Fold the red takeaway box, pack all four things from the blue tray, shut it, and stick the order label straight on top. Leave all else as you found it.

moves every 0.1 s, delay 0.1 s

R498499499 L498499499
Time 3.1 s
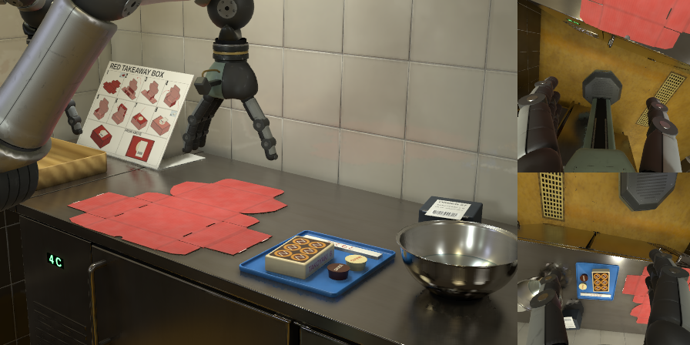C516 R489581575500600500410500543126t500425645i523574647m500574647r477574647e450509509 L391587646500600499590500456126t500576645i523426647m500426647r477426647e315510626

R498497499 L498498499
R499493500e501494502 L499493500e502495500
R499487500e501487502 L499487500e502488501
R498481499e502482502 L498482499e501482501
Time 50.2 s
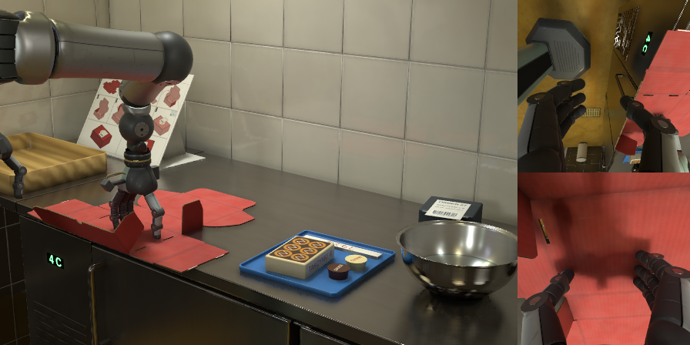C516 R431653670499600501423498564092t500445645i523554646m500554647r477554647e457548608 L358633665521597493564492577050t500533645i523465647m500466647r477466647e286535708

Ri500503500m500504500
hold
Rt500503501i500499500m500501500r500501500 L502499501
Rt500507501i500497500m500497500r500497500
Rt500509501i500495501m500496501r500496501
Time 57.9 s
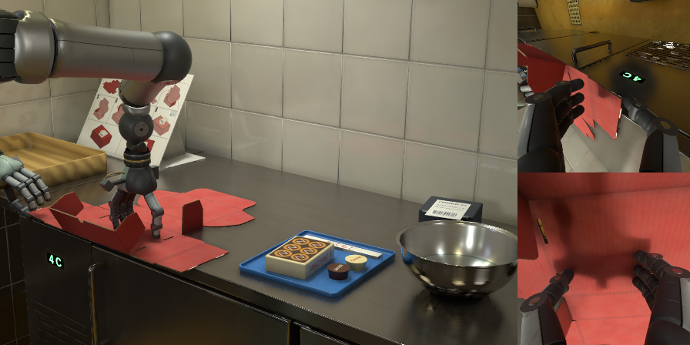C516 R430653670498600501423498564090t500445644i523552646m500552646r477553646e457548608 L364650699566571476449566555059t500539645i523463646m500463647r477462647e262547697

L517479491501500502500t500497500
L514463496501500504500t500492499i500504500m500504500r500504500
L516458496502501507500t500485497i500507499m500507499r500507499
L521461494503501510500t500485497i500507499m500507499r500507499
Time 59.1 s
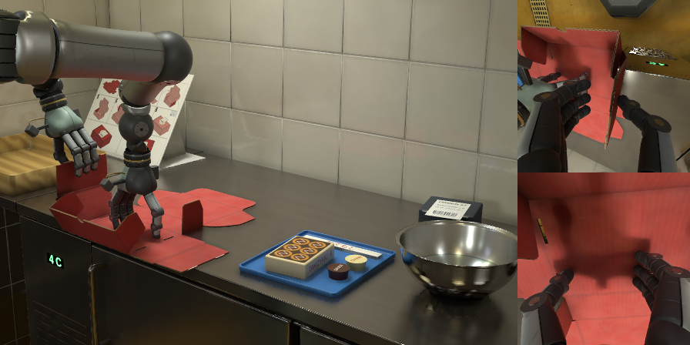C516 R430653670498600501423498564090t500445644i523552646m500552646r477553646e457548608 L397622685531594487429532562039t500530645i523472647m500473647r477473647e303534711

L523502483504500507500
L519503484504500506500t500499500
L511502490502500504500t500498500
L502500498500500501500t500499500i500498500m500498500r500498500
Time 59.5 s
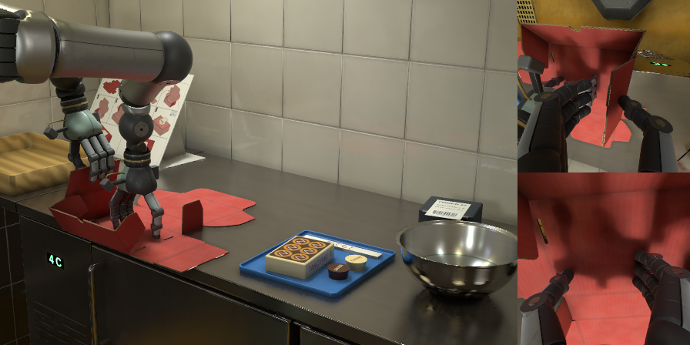C516 R430653670498600501423498564090t500445644i523552646m500552646r477553646e457548608 L406623678521597492426521564040t500532646i523473647m500473647r477473647e323531709

L486497513496500495500
L472494525492501490500t500500499
L467493530490501489500t500501499i500497500m500497500r500497500
L471495529490501489500i500499500m500499500r500499500e438505499
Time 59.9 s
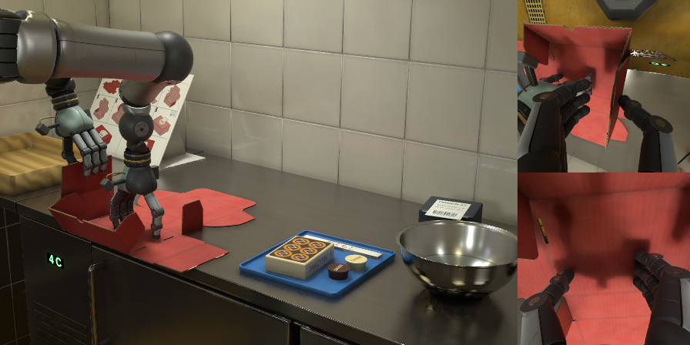C516 R430653670498600501423498564090t500445644i523553646m500553646r477553646e457548608 L398621685529594485428532562042t500531645i523471647m500471647r477471647e312532710

L478497526491500492500t500504500i500496500m500496500r500496500
L482498524492500494500t500501500i500498500m500498500r500498500
L486499523493501495500t500504500i500495500m500495500r500495500
L488498522494501495500t500501500i500498500m500498500r500498500
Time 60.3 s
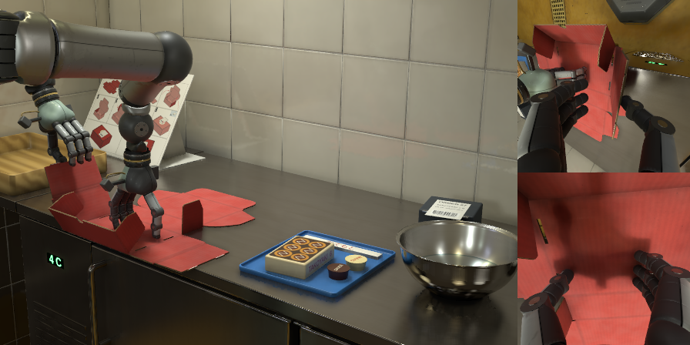C516 R430653670498600501423498564090t500445644i523552646m500552646r477553646e457548608 L389620696540588473434548557047t500534645i523468647m500469647r477468647e290534709

L492493521495500497500t500504500i500496500m500495500r500495500
L495488521496500499500t500501500i500499500m500499500r500499500
L499484521497501500500t500505500i500496500m500496500r500496500
L503485522497501500500t500502500i500499500m500499500r500499500
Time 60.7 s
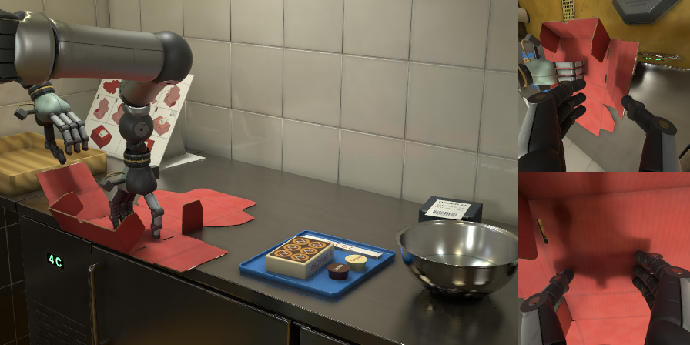C516 R430653670498600501423498564090t500445644i523552646m500552646r477553646e457548608 L385616706543584467436555554053t500536645i523465647m500465647r477465647e285535708

L511492526497501501500t500505500i500495500m500496500r500496500
L518500531496501503500t500501500i500499500m500499500r500499500
L527506535496501504500t500504500i500495500m500495500r500495500e558497505
L531511536497502504500t500501500i500499500m500498500r500498500e569498503
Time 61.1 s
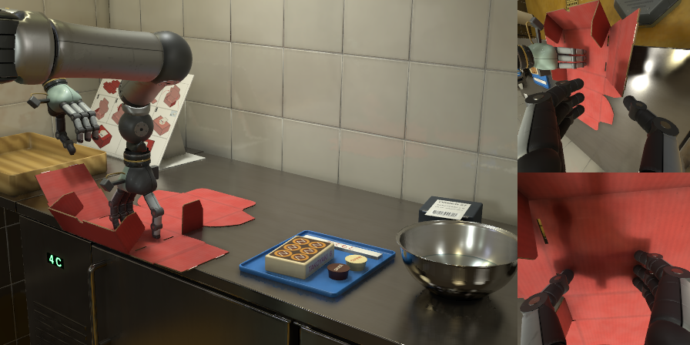C516 R430653670498600501423498564090t500445644i523552646m500552646r477553646e457548608 L391614718541582461436556552058t500539645i523462647m500463647r477463647e295533710

L527515525497502503500t500505500i500495500m500495500r500495500e563504498
L521520511497501503500t500506500i500495500m500495500r500495500e550509495
Re494504505 L515531500498500503500e538518494
L512537496499500502500e531523494
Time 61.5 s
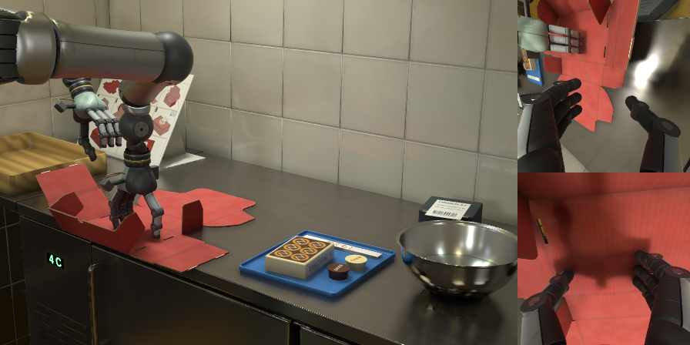C516 R430653670498600501423498564090t500445644i523552646m500552646r477553646e457548608 L401622727536582455435556551068t500543645i523458647m500458647r477458647e320534709

L507526496
L503510497
L500500499
hold
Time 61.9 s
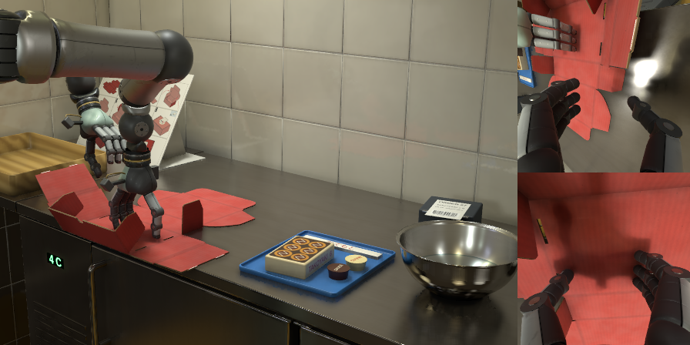C516 R430653670498600501423498564090t500445644i523552646m500552646r477553646e457547608 L404631726535582454434556550071t500546645i523456647m500456647r477456647e328540708

hold
hold
R500502496 L501503498499501500500
R500494496499500498500t500504500i500499500 L501507498498501500500
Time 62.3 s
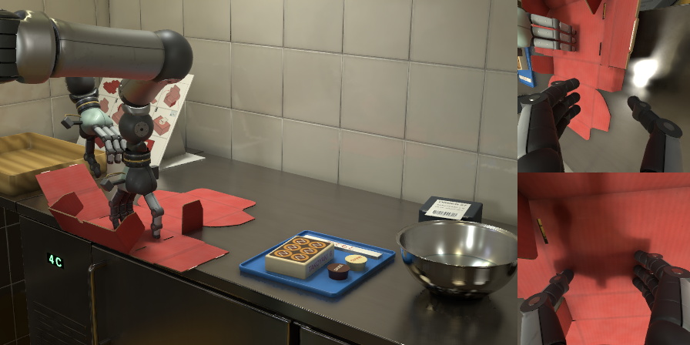C516 R430653670498600501423498564090t500445644i523552646m500553646r477553646e457547608 L404631726535582454434556550072t500546645i523456647m500456647r477456647e327540708

R496489495502500495500t500506501i500497500m500498500r500498500 L501509497497500500500
R491486493507500493500t500502500i500499500m500498500 L500507496497500499500
R481488487510500490500m500499500r500499500 L499507496498500499500
R473491482512500489500t500504500i500498500m500497500r500497500 L500508496498500500500
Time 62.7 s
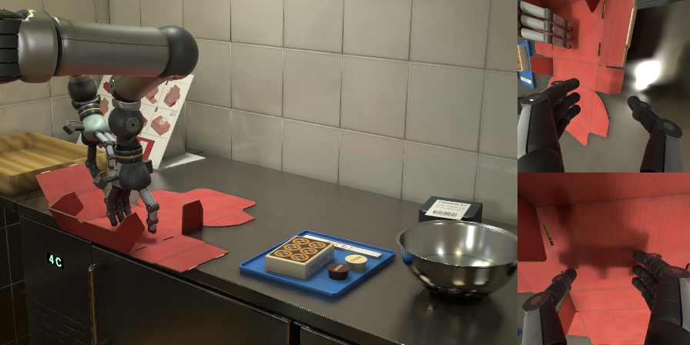C516 R428649668506600507424500564085t500449645i523551647m500551646r477552646e459545607 L404635726535580450435559548072t500546645i523456647m500456647r477456647e330543707

R472495481513499488500t500501500m500498500 L501509496498501500500
R476500482513500489500t500504500i500497500m500497500r500497500 L502509497498501500500
R482504486512500490500t500499500i500499500m500499500r500499500e489505511 L501509497498500500500
R487506490509500492500 L501508496498500500500
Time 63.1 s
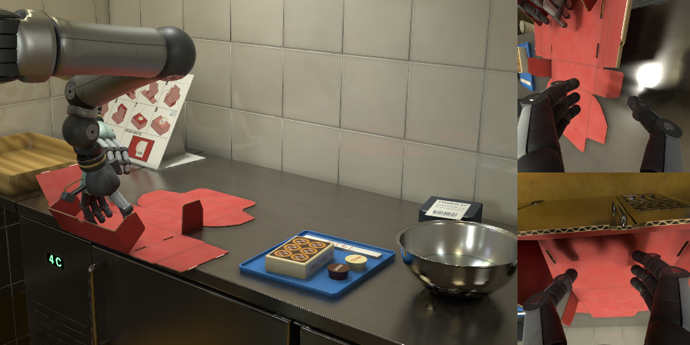C516 R417647661522594526424500565080t500451645i523549647m500549646r477549646e458545607 L405639725534578447435560547072t500546645i523456647m500456647r477456647e335547705

R492506494506500495500t500499500 L501508496
R497506496 L502508496
R500507497 L502508496
R500508498500500499500 L502507496
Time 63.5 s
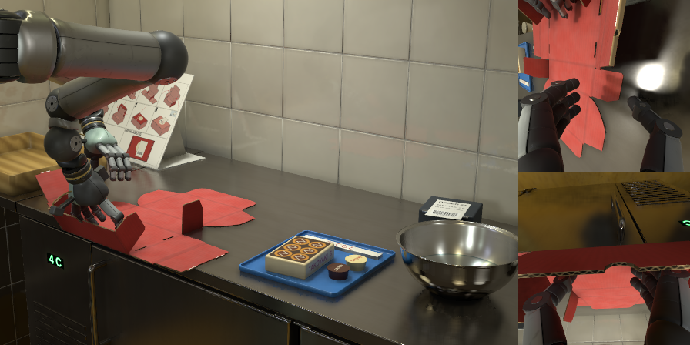C516 R414650659528590533424500565081t500450645i523549647m500549646r477549646e454548611 L406643724534577446435561546072t500546645i523456647m500456647r477456647e339550703

L501504496
L501501496
L507499491
L515499484
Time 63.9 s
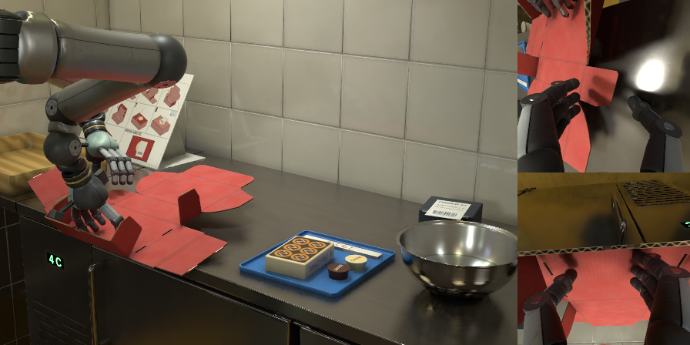C516 R414651659528590533424500564081t500450645i523549646m500549646r477549646e453549611 L407645723534577446435561546072t500546645i523456647m500456647r477456647e340552702

L519499481
R501500499 L518500482
R501493499 L511499488
R501487500499500501500 L504499494
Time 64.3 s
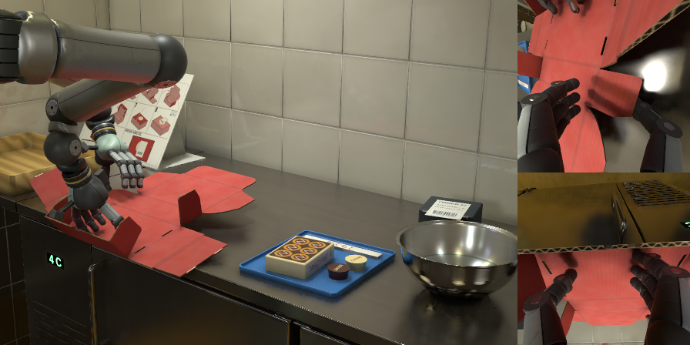C516 R414651659528590533424500564081t500450645i523549646m500549646r477549646e454549611 L415645717534577446435561546072t500546645i523456647m500456647r477456647e342552701

R502488501497500502500
R504492503495500504500
R509497507492500507500
R516500510489500510500
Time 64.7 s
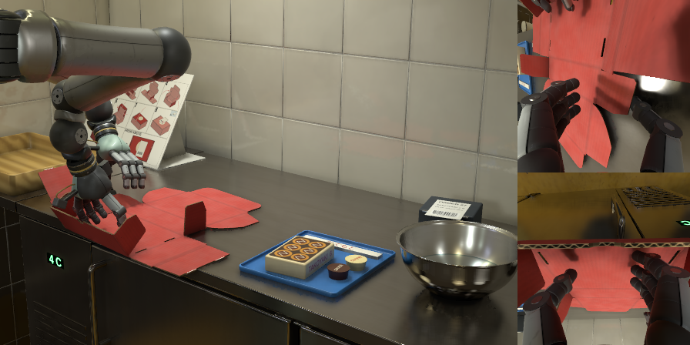C516 R416647660524593528423501564081t500450645i523549647m500549646r477549646e456546610 L415645716534577446435561546072t500546645i523456647m500456647r477456647e343552701

R519502513487500512500
R522504515486500512500
R523506516487500512500e494500507
R522508516488500511500
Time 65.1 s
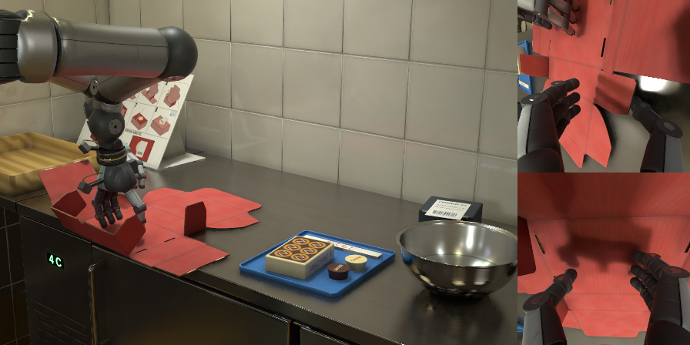C516 R424649666508599508423501564081t500450645i523549647m500549646r477549646e459545607 L415645716534577446435561546072t500546645i523456647m500456647r477456647e343552701

R513509510493500506500
R504510502
R500509498
R501510497
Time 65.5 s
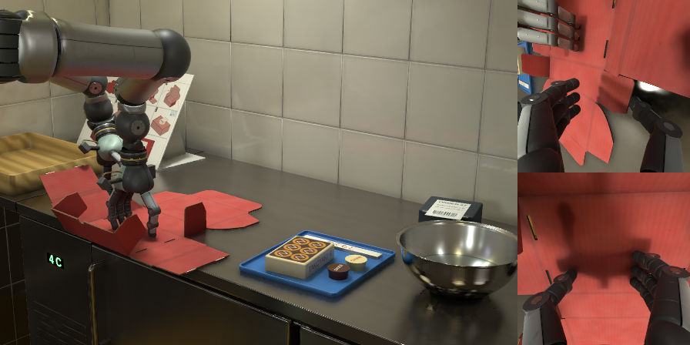C516 R429652671500600500423500564081t500450645i523549646m500548646r477548646e455547610 L415645717534577446435561546072t500546645i523456647m500456647r477456647e342552701

R501510497 Lt500499500
R501510497499501499500m500501501
Rr500501501
hold
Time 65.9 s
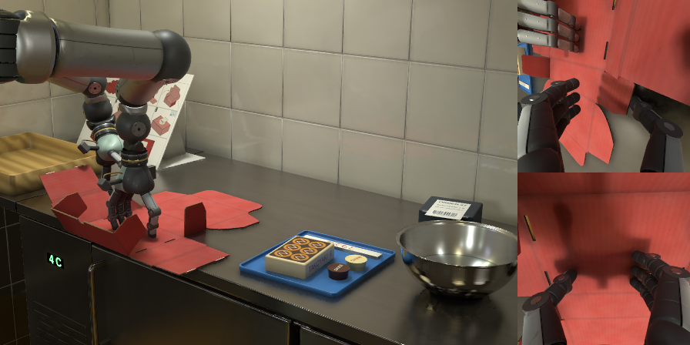C516 R429653671499600501423498564081t500450644i523549646m500548646r477548646e456547609 L415645716534577446435561546072t500546645i523456647m500456647r477456647e343552700

R501508497 L500499500
R501501497i500501501m500502501r500502501 L499499503500502500500
R500494497499501498500t500499501 L498499507500503500500
R498489493502501495500 L498499508500504500500
R496486486507502492500i500499500m500499500 L497497507500504499500
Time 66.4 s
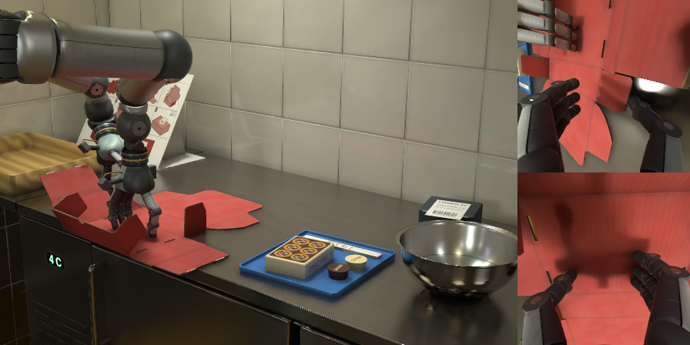C516 R429652670499600501423499564083t500449645i523550647m500550647r477550647e456547609 L415645718533577445436561547071t500545645i523456647m500456647r477456647e346553699

R493488475511504489500r500499500 L498497502
R489491468513504488500t500501500
R485496469513503488500 Lt500501500
R483500475512502488500 L498499498
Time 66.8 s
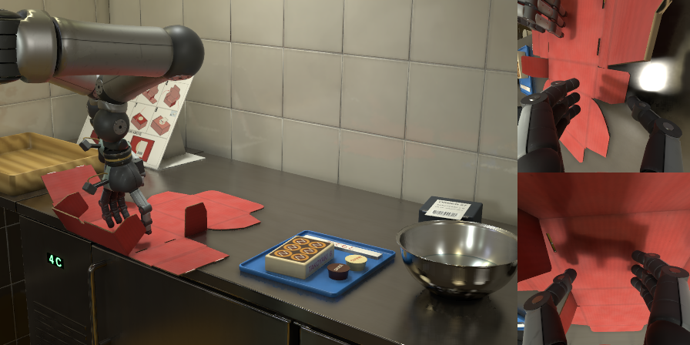C516 R427647661514598515427500568083t500449645i523549647m500549647r477550647e462544603 L414645721531577444439561550071t500545645i523456647m500456647r477456647e349554697

R484504485510500489500e488504514
R487506492508500492500e485500517
R493507496505500495500e488499513
R498507497502500497500e492498509
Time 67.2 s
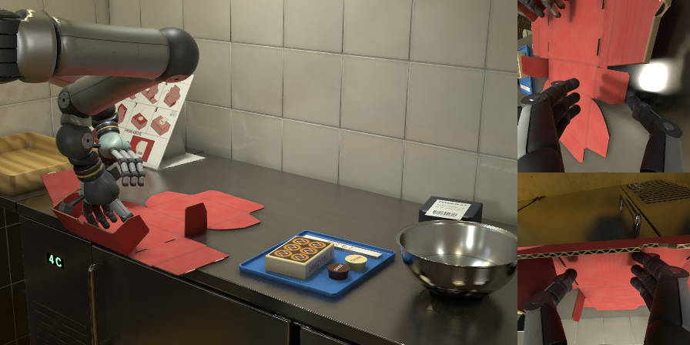C516 R420648654528591530428500569082t500449645i523549647m500549647r477550647e459546607 L414645721531577444439561550071t500545645i523456647m500456647r477456647e349554696

R500508498501500498500e495502505
R500510498501500499500e496506502
hold
R500503498
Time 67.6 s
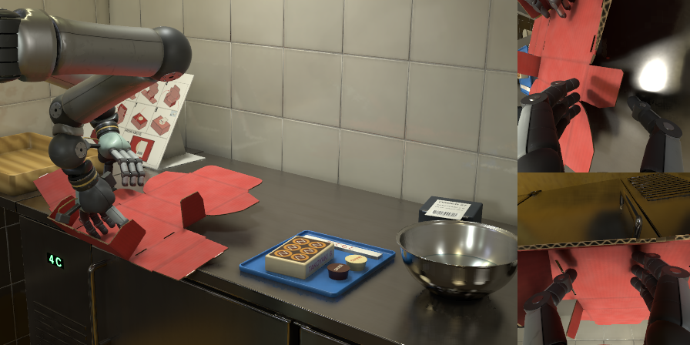C516 R420652654531589532428500569082t500449645i523549647m500549647r477550647e456546609 L414645721532577444439561550071t500545645i523456647m500456647r477456647e349554696

hold
hold
hold
hold
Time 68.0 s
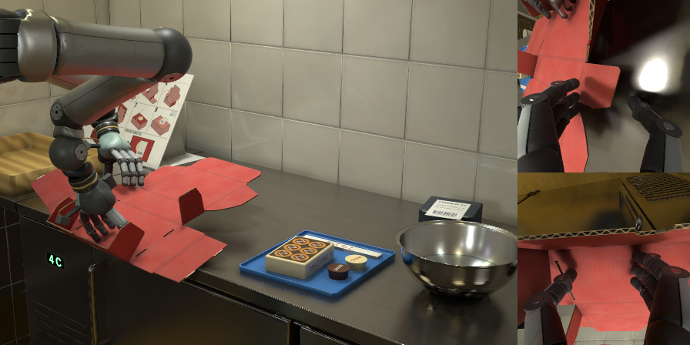C516 R420652654531589533428499569082t500449645i523549646m500549647r477550647e456546609 L414645721532577444439561550071t500545645i523456647m500456647r477456647e349554696

L498498497
L497498496
hold
hold
Lr500501499
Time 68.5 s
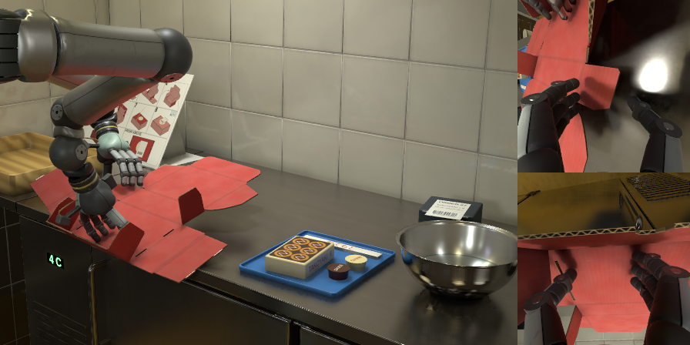C516 R420652654531589533428499569082t500449645i523549646m500549647r477550647e456546609 L414645720532577444439562550071t500545645i523456647m500456647r477455647e348554697

hold
L504498497
L511498495499500499500
L514499492
L514499490
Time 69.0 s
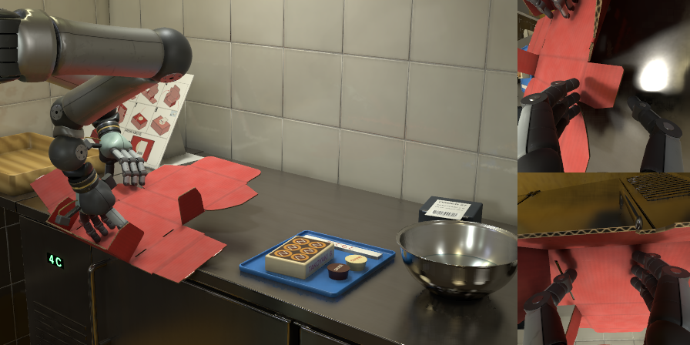C516 R420652654531589533428499569082t500449645i523549646m500549647r477550647e456546609 L416644720532576443439562549071t500545645i523456647m500456647r477456646e351555696

L512499487r500500501
R500501499 L510500484
R500497499 L507500485r500493502
R501490499499500500500 L502499493
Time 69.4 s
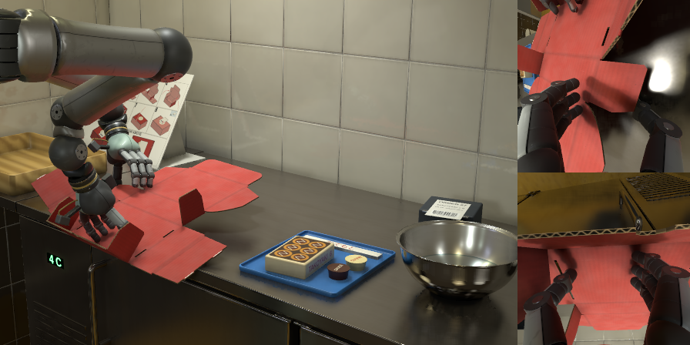C516 R420652654531589533428499569082t500449645i523549646m500549647r477550647e456546609 L422645716532576443439563549071t500545645i523456647m500456647r477458646e353555694

R501486500498500501500 Lr500499500
R501487501498500501500i500499500
R502492502496500503500
R504496504494500505500
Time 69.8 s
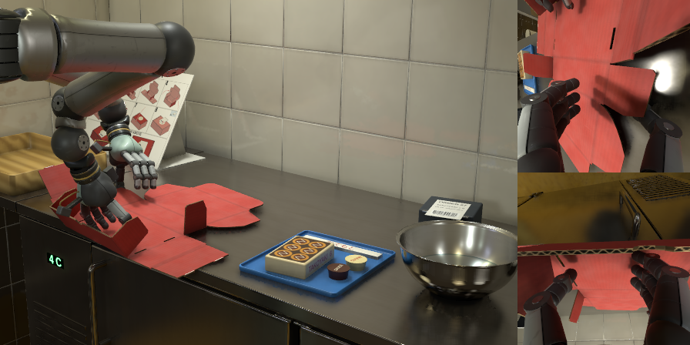C516 R420648654529590531428500569082t500449645i523549647m500549647r477550647e457543608 L423645714532576443439563549071t500546645i523456647m500456647r477456647e354555694

R508499509492501508500i500501500 Lt500501500
R512501514489500511500
R516502517488500512500
R518503519488500512500
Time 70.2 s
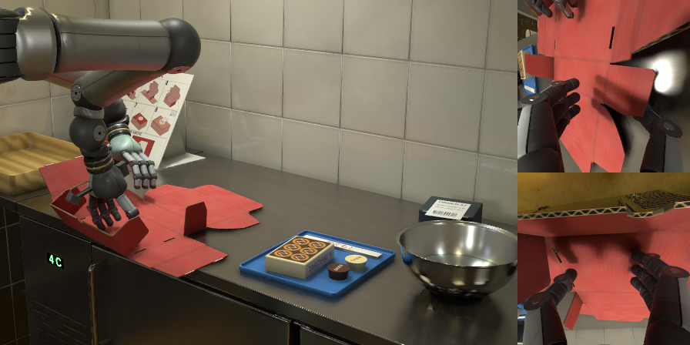C516 R424647658519596519428501569082t500449645i523549647m500549647r477550647e461542605 L423645714532576443439563549072t500546645i523456647m500456647r477456647e354555694

R518506517489500511500
R519508515490500511500e492504508
R513509509493500507500
R505509503498501503500
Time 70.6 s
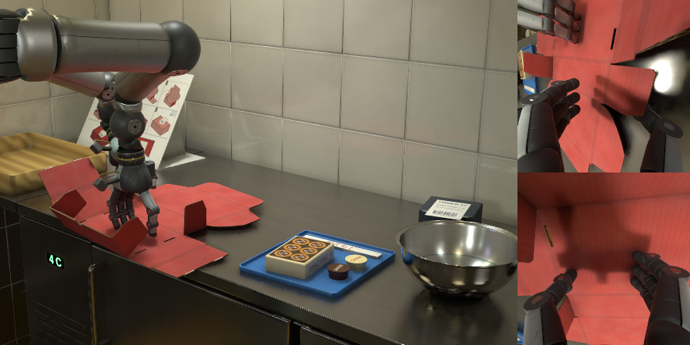C516 R431650666502600502427500569082t500449645i523549647m500549647r477550647e459543606 L423645714532576443439563549072t500547645i523456647m500456647r477456647e354555694

R500510498 Lt500499500
R500509497
R501510497499500499500r500500499 L499499497
Ri500499500
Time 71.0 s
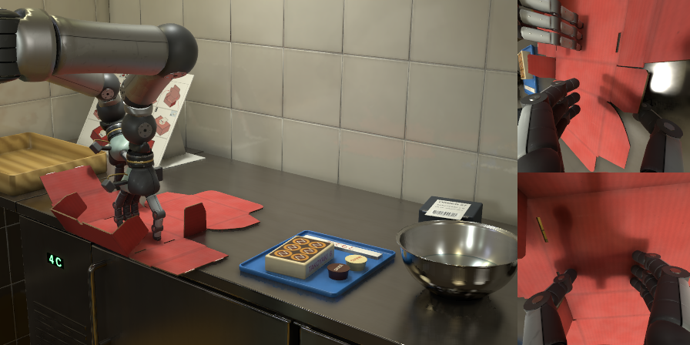C516 R433652667499600501428498569082t500450645i523550647m500549647r477549647e459544606 L422644714532576443439563549072t500547645i523456647m500456647r477456647e354555694

hold
Rr500500501
Rr500500501
hold
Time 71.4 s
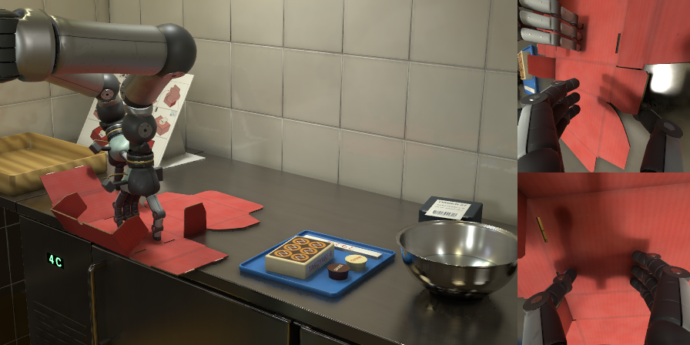C516 R433653667499600501428499569082t500449645i523549646m500549646r477549646e459544607 L422645714532576443439563549072t500547645i523456647m500456647r477456647e354555693

L500499499
L501499500t500498500
hold
Ri500499501
hold
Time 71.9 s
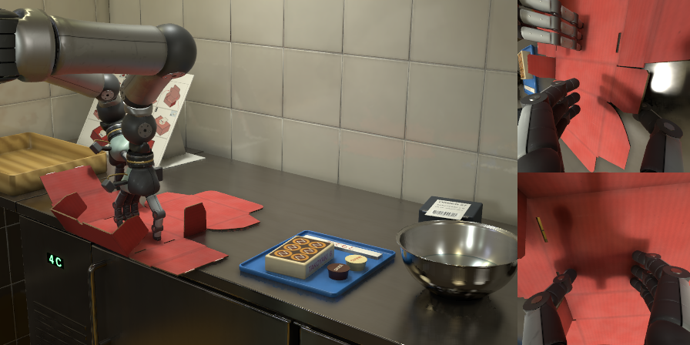C516 R433653667499600501428498569082t500449645i523549646m500549646r477549646e459544607 L423645714532576443439563549072t500546645i523456647m500456647r477456647e354556693

Rr500501501
Ri500498501 L500498498501500501500t500499500i500502500m500502500r500502500
L499496495504500503500t500497500m500501500r500501500
L497493492507501505500t500491500i500504500m500504500r500504500e495485507
Rt500501500 L496492491509501506500t500483498i500508499m500508499r500507499e492484509
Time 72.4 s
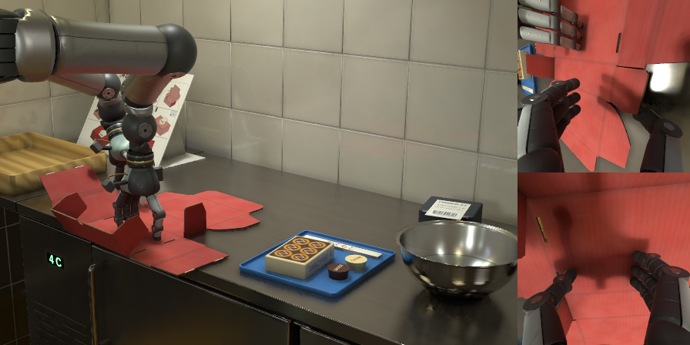C516 R433653667499600501428498569082t500449645i523549647m500549647r477549647e459544607 L423644714531578445438560550071t500546645i523457647m500457647r477457647e354554694

L498491490509501506500t500484498r500507499
L501490489508501506500t500481496i500509499m500509499r500509499
L505490487508501506500t500490498i500504500m500504500r500504500
Ri500498500 L510492485507501506500t500487497i500511499m500510499r500511499
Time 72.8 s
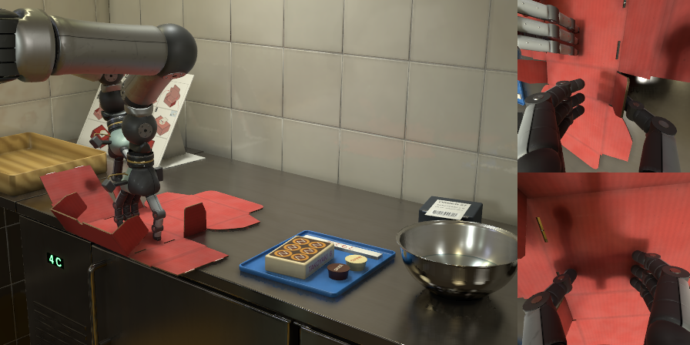C516 R433653667498600501428498569082t500449645i523549647m500549647r477549647e459544606 L422641710523586456434548558049t500531643i523465646m500465646r477464646e349547698

L513494484507500506500t500493500i500509500
L515499481507500506500t500495500i500507500
L516503481507501505500t500498501i500504500m500504500r500504500
L515507482507501505500t500508503i500498501m500499501r500499501
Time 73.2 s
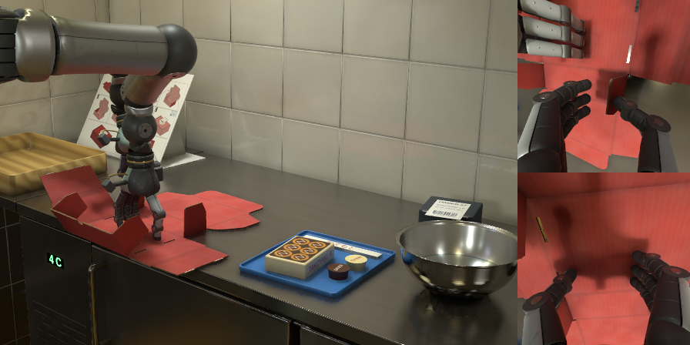C516 R433653667499600501428498569082t500449645i523549647m500549647r477549647e459544606 L427639704515593465431535563031t500522642i523474645m500473645r477473645e353543696

L513510485507500504500t500509503i500498501
Ri500497500 L511513487506500503500t500509503m500499501r500499501
L509515489505500503500
L508517491506500503500
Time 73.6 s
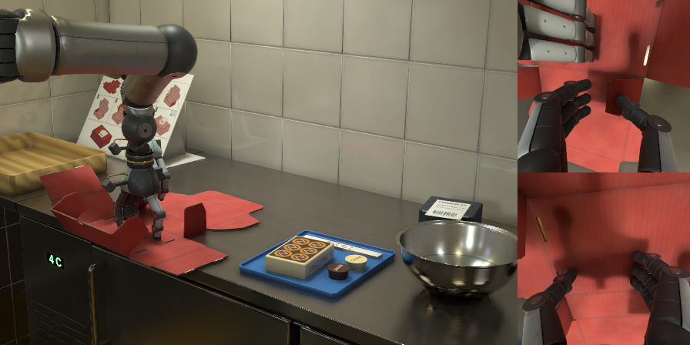C516 R433653667499600501428498569082t500449645i523549646m500549647r477549647e459544607 L433643697509596474429524567038t500529645i523473646m500473646r477473646e361545690

L506517494505500502500
Ri500498501 L503510497503500501500
L499501500t500499499
R500510498 L494491506498501501500t500494499i500502500m500501500r500501500
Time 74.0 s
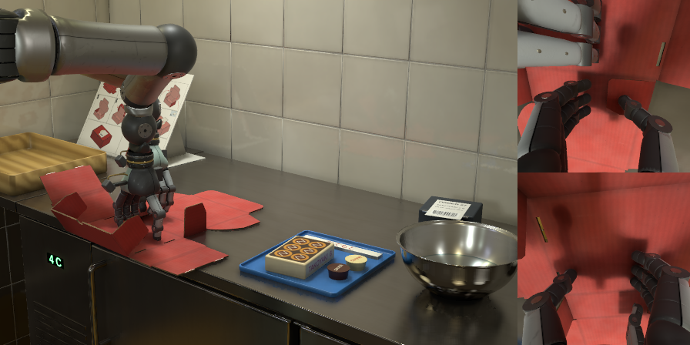C516 R433653667499600501428498569082t500450645i523549646m500549647r477549647e459545607 L435648695505598481428517568040t500532646i523473646m500473646r477473646e367547684

L488482513497501502500t500489497i500504499m500504499r500504499
Rt500501501 L485483517498500502500t500482495i500508498m500508498r500508498
L482492518500500504500t500484495i500508498m500508498r500509498
L481498520501500505500t500487496i500507499m500507499r500507499
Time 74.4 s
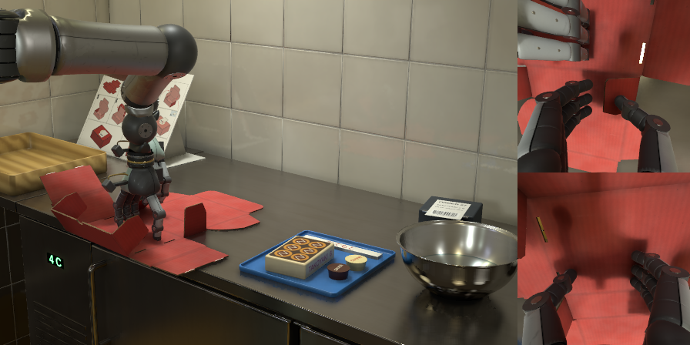C516 R433653667498600501428498569082t500449645i523548647m500549647r477549647e459545607 L431643699503598479429517568029t500523644i523477646m500476646r477476646e365544687

Ri500499500 L482501519502501506500t500493499i500505500m500505500r500505500
L485503514503501506500t500493498i500506499m500506499r500506499
Rr500502500 L491502507503501506500t500509505i500496502m500496502r500496502
L494502503504500507500t500507505i500498502m500498502r500498502
